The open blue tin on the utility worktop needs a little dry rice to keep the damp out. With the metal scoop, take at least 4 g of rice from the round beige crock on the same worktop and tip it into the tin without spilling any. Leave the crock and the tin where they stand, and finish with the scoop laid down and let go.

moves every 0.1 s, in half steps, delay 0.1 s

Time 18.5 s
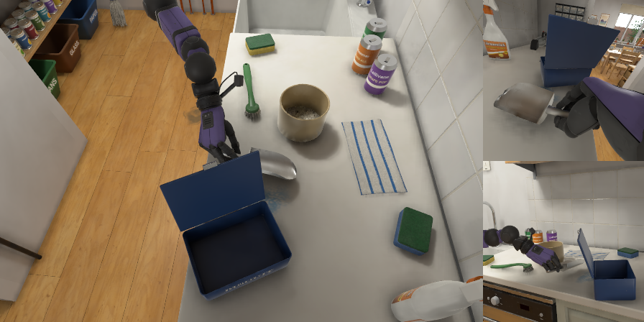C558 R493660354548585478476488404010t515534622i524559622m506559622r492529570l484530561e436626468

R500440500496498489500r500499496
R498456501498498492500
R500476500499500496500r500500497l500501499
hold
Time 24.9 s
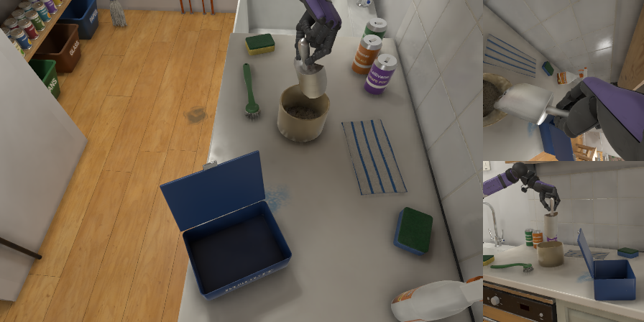C558 R532604378466585460575500434010t515534622i524559622m507559622r492529564l483531557e493588476

R503518501498498501500
R504540501495494504500
R507564502490490508500
R508580504488488508500
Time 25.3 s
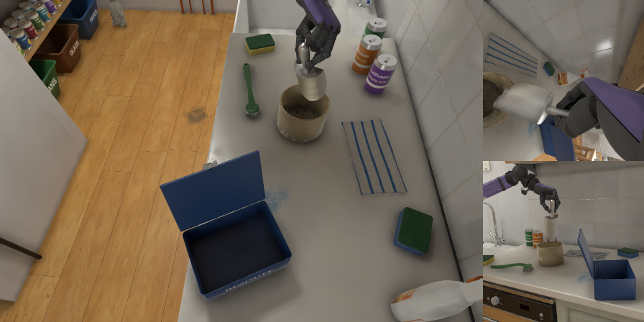C558 R533608378465584458576499435010t516534622i524559622m506559623r492529564l483531557e491591478

R508588504489488506500
R506584500493490504500
R505574496498494501500
R502560493503498495500
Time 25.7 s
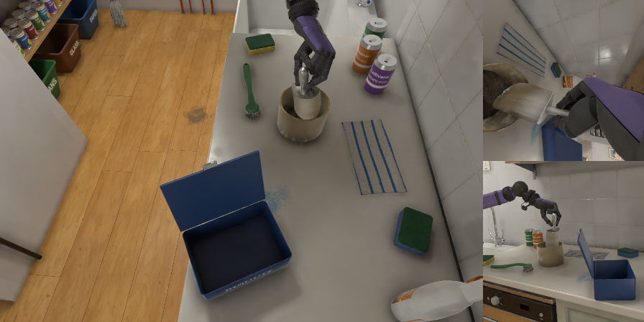C558 R534625378465579450581500442010t516534622i524560622m506559623r492529564l483531557e485600483

R494538494510508491500
R491518497513516487500
R491506497515520487500
R485510501517520486500
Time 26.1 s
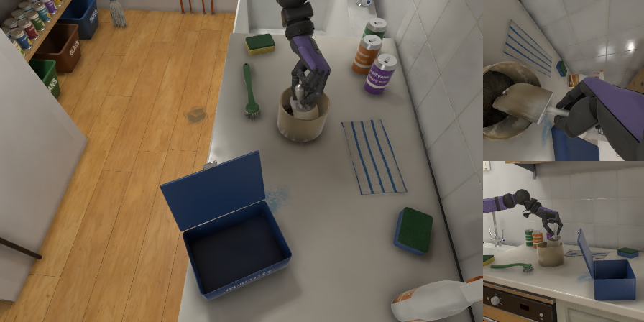C558 R534634377467583456578498438010t516534622i524560622m506559623r492529564l483531557e483600483

R485510501517520486500
R486512502515518487500
R487512504512518486500t504521492i498489497m499491496
R485514505512516486500
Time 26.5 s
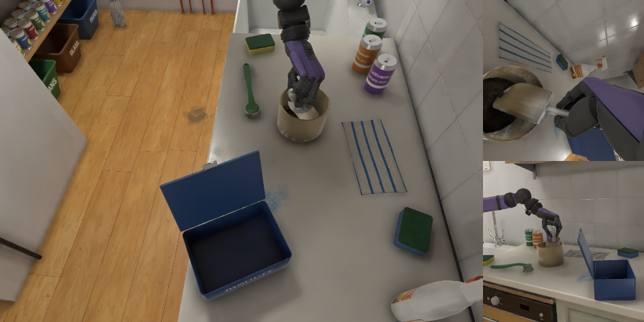C558 R531636378470591470569499427010t516534622i524560622m506559623r492529564l483531557e483599480

R485516507514516485500
R487514504512514486500
R487516506510512486500
R487516506510512486500
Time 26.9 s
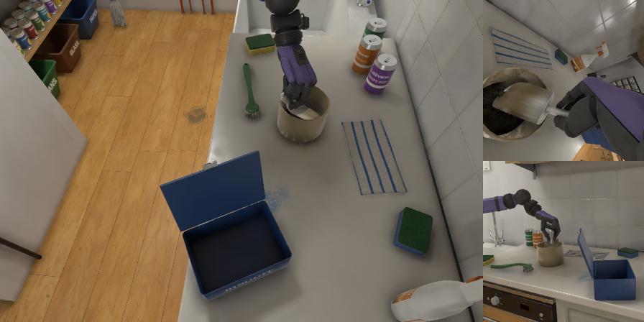C558 R528639379477596481560498420010t516534622i524559622m506559623r492529564l483531557e480600480

R490516508509510489500
R494512506507508489500
R495508504
hold
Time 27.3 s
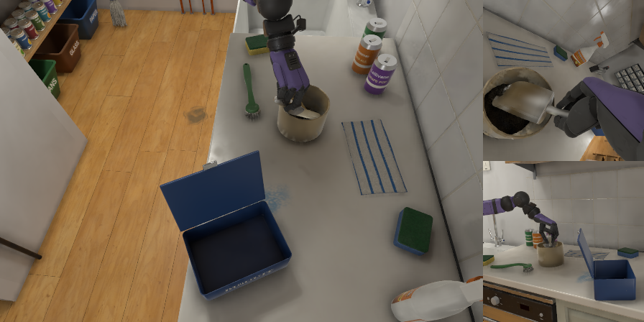C558 R526642381485598489553499415010t516534622i524559622m506559623r492529564l483531557e477602480

hold
hold
hold
hold
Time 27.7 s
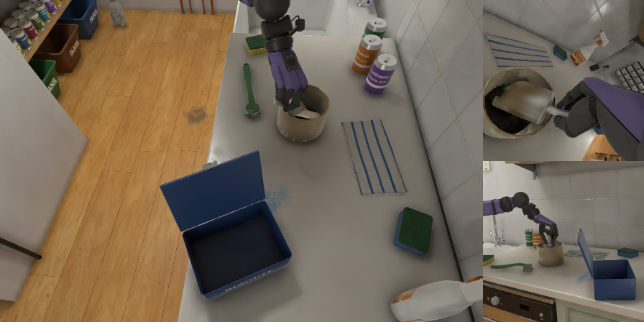C558 R526643381486598489553498415010t516534622i524559622m506559623r492529564l483531557e476603480

hold
hold
hold
hold
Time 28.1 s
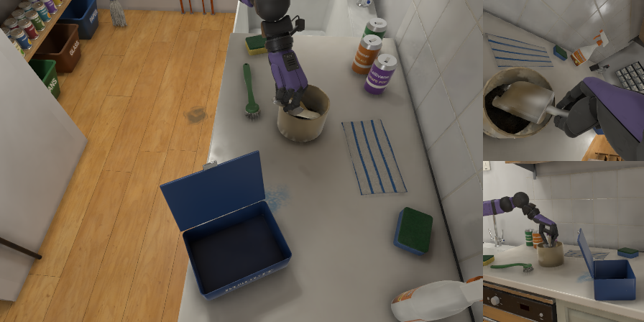C558 R526643381486598489553498415010t516534622i524559622m506559623r492529564l483531557e476603480

hold
Rt503521491
hold
hold
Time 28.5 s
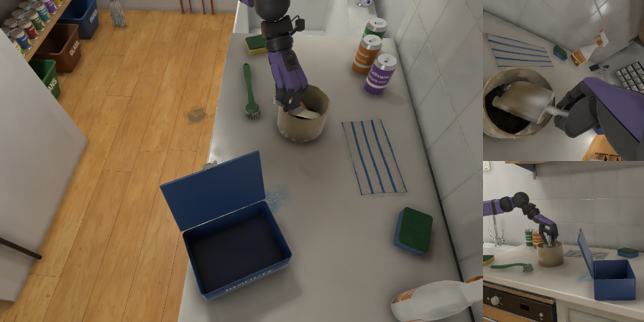C558 R526643381486598489553498415010t516534622i524559622m506559623r492529564l483531557e476603480

hold
hold
hold
hold
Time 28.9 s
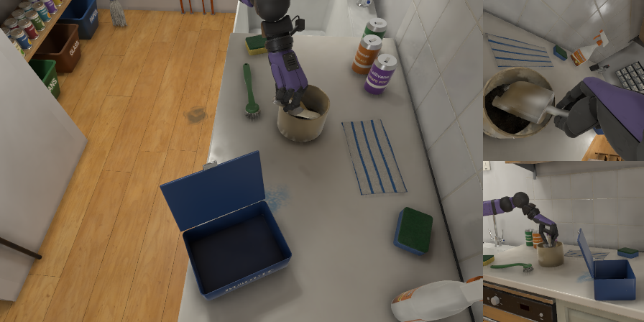C558 R526643381486598489553498415010t515534622i524559622m506559623r492529564l483531557e476603480

hold
hold
hold
hold
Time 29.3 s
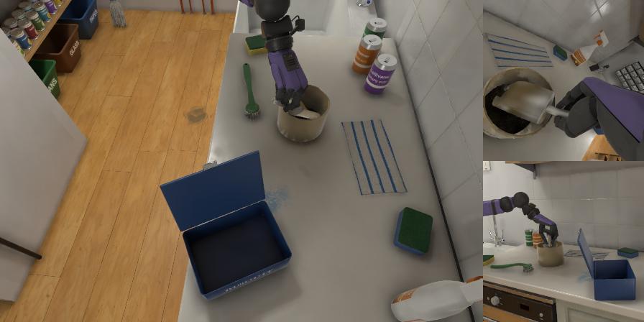C558 R526643381486598489553498415010t515534622i524559622m506559623r492529564l483531557e476603480

hold
hold
hold
hold
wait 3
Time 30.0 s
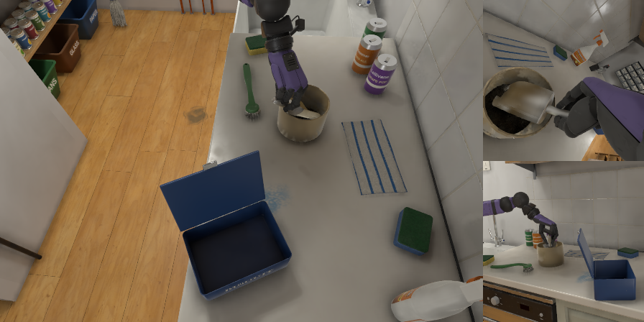C558 R526643381486598489553498415010t515534622i524559622m506559623r492529564l483531557e476603480

hold
hold
hold
hold
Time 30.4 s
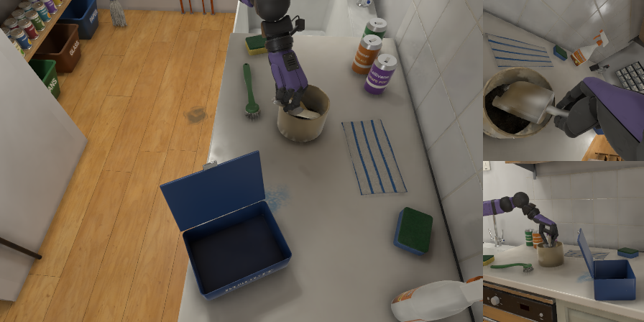C558 R526643381486598489553498415010t515534622i524559622m506559623r492529564l483531557e476603480

hold
hold
hold
hold
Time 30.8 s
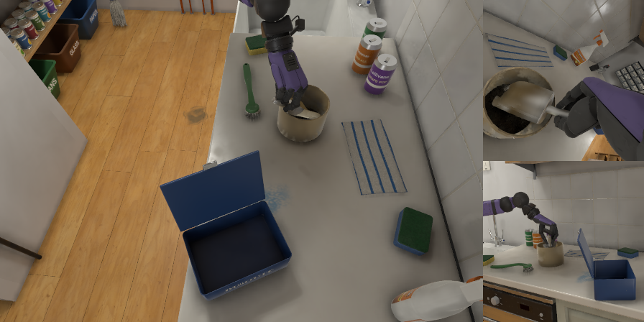C558 R526643381486598489553498415010t515534622i524559622m506559623r492529564l483531557e476603480

hold
hold
hold
hold
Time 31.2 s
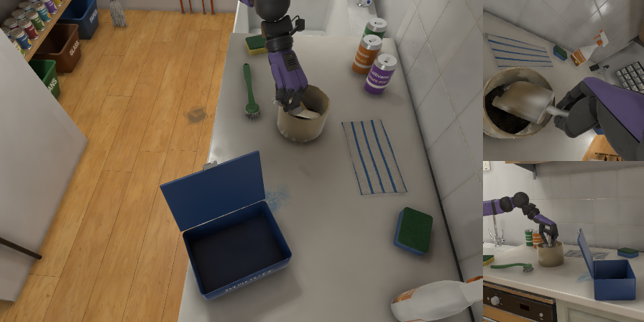C558 R526643381486598489553498415010t515534622i524559622m506559623r492529564l483531557e476603480

hold
hold
hold
Rt502520491
hold
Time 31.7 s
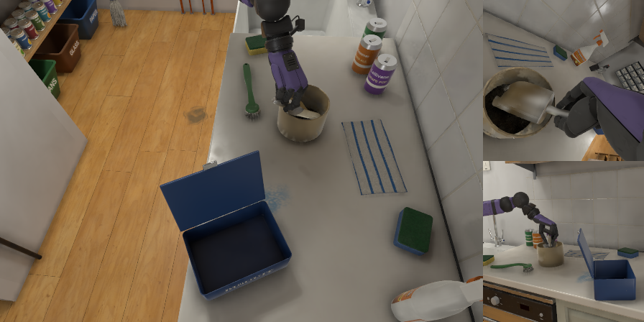C558 R526643381486598489553498415010t515534622i524559622m506559623r492529564l483531557e476603480

hold
hold
hold
hold
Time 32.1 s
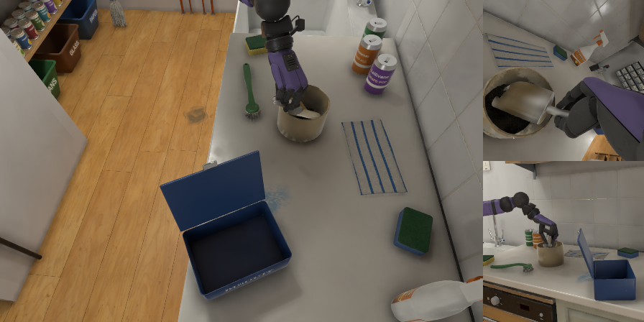C558 R526643381486598489553498415010t515534622i523559622m506559623r492529564l483531557e476603481

hold
hold
hold
hold
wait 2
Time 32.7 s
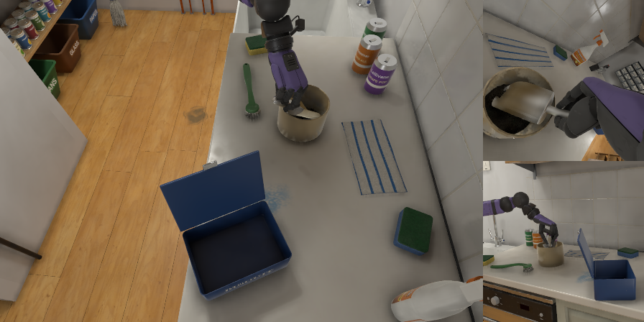C558 R526643381486598489553498415010t515534622i523559622m506559623r492529564l483531557e476603481

hold
hold
hold
hold
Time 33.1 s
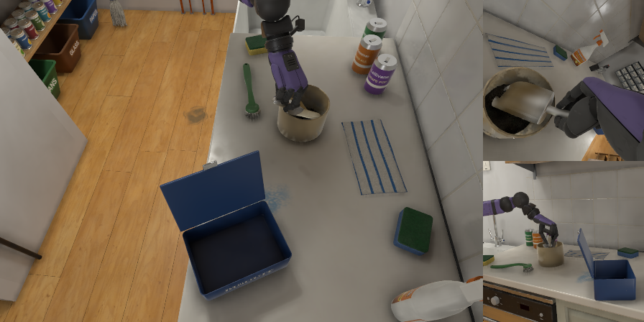C558 R526643381486598489553498415010t515534622i523559622m506559623r492529564l483531557e476603481

hold
hold
hold
hold
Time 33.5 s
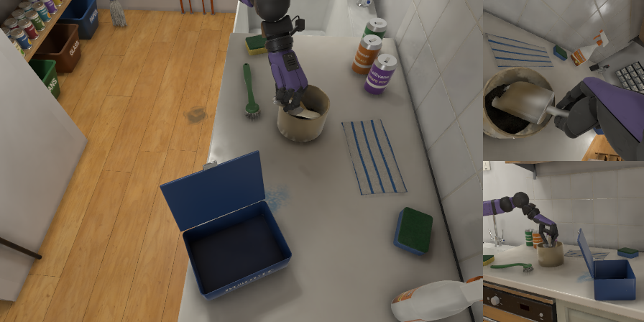C558 R526643381486598489553498415010t515534622i523559622m506559623r492529564l483531557e476603481

hold
hold
hold
hold
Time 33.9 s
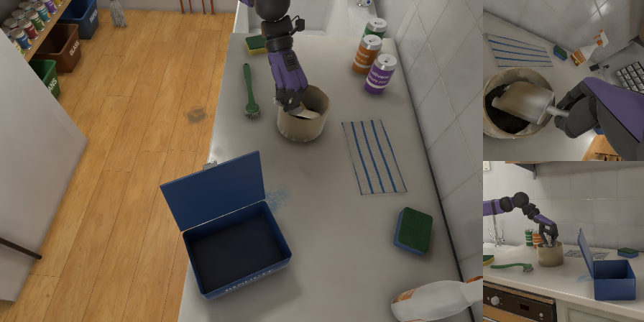C558 R526643381486598489553498415010t515534622i523559622m506559623r492529564l483531557e476603481

hold
hold
hold
hold
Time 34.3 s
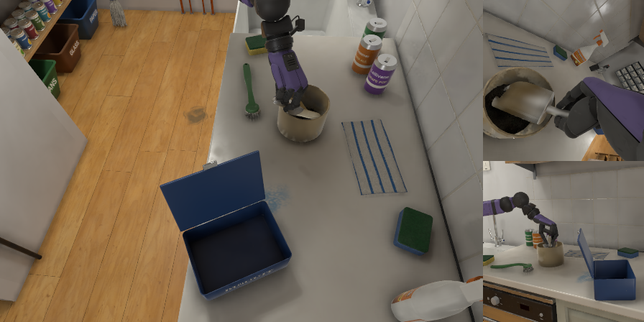C558 R526643381486598489553498415010t515534622i523559622m506559623r492529564l483531557e476603481

hold
hold
hold
hold
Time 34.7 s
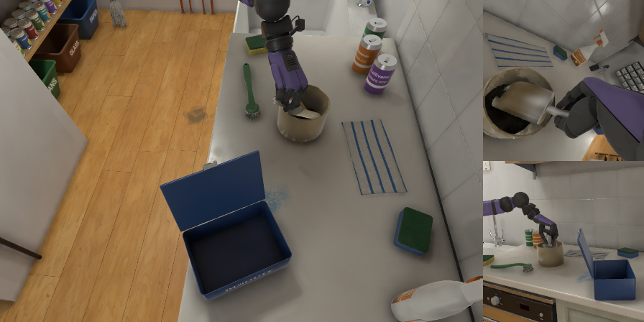C558 R526643381486598489553498415010t515534622i523559622m506559623r492529564l483531557e476603481

hold
hold
hold
hold
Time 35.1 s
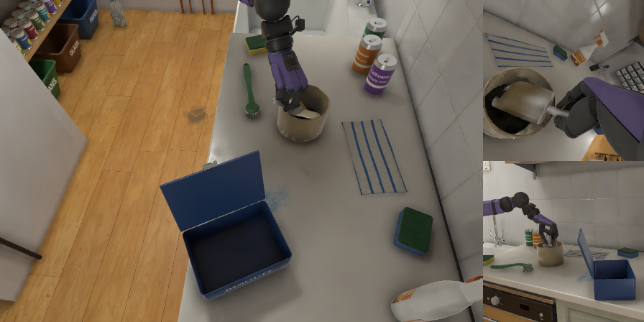C558 R526643381486598489553498415010t515534622i523559622m506559623r492529564l483531557e476603481

hold
hold
hold
hold
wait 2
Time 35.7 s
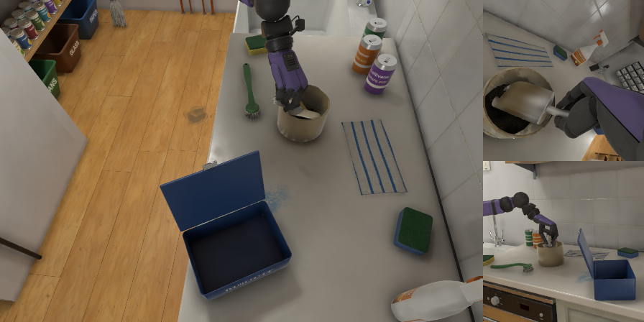C558 R526643381486598489553498415010t515534622i523559622m506559623r492529564l483531557e476603481

hold
hold
hold
hold
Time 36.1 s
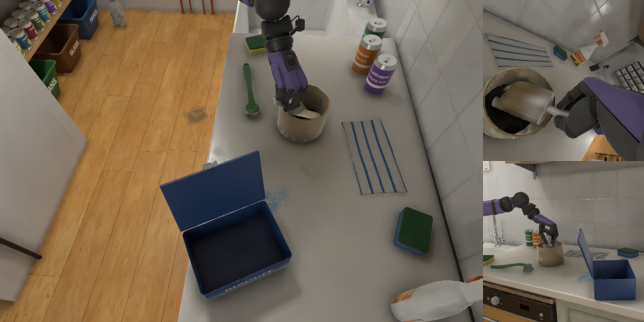C558 R526643381486598489553498415010t515534622i523559622m506559623r492529564l483531557e476603481

hold
hold
hold
hold
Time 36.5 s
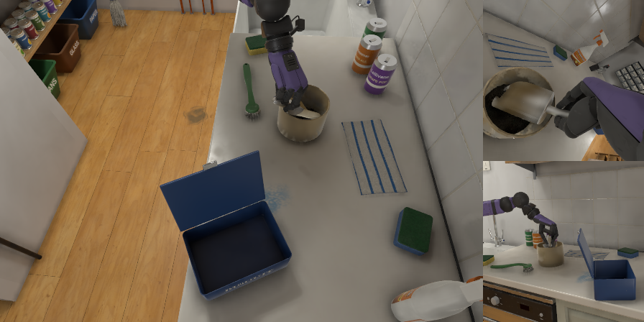C558 R526643381486598489553498415010t515534622i523559622m506559623r492529564l483531557e476603481

hold
hold
hold
R505482503497500505500
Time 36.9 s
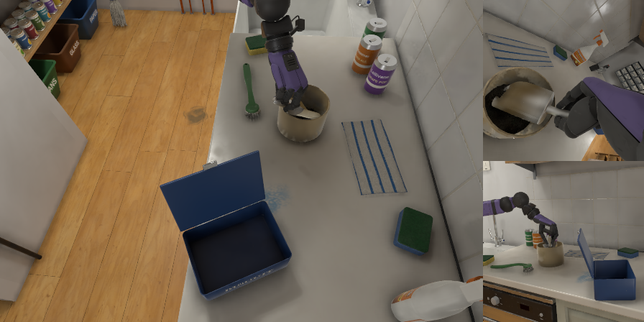C558 R526643381486598489553498415010t515534622i523559622m506559623r492529564l483531557e476603481

R510462505494500513500
R515450508488500521500
R513452506483500526500
R513458508481500531500
